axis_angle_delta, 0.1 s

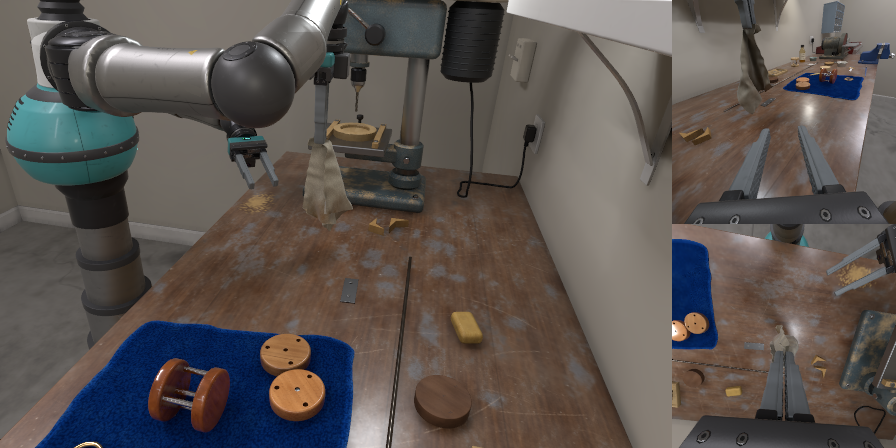R 336 -277 246, 0 2 -100, 66 75 2, 2. L 306 -100 103, -13 -94 -32, -99 13 1, 40. Camera -61 -915 466, 50 73 -46, 84 -55 4

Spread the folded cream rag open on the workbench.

right position: 0.0 0.0 0.0; rotation: 0.00 0.00 1.00 15.0; gripper: 0.3
left position: 0.6 -1.5 0.2; rotation: -0.95 0.16 0.28 3.6
